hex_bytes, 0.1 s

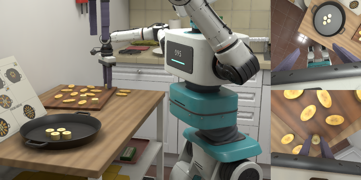R -157 520 2032, 0 100 1, -48 -1 88, 32. L -124 151 1293, 0 100 0, -37 0 93, 128. Base. Camera 556, 0 26 97, 100 1 0

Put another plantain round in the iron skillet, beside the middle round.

84D79A75F800800800C7A800800800800800800000800800800
